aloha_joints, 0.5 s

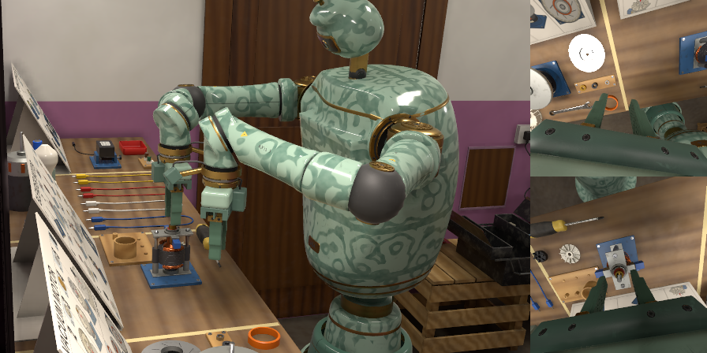R joints 96 12 -83 90 126 -119 118, 485 -5 140, 0 0 -100, 1 100 0, 42. L joints 101 54 -83 112 134 -120 -107, 464 247 170, 0 0 -100, -44 -90 0, 39. Torso joints 277. Base. Camera 829 1399 682, -35 -89 -30, -94 34 7
[1.762, 0.936, -1.451, 1.960, 2.342, -2.093, -1.860, 0.35, 1.678, 0.212, -1.445, 1.570, 2.206, -2.071, 2.057, 0.38, 0.277, 0.000, 0.000, 0.000]

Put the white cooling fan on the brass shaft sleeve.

[1.761, 0.937, -1.450, 1.960, 2.341, -2.092, -1.861, 0.35, 1.627, 0.485, -1.434, 1.859, 2.183, -2.062, 2.063, 0.62, 0.277, 0.000, 0.000, 0.000]
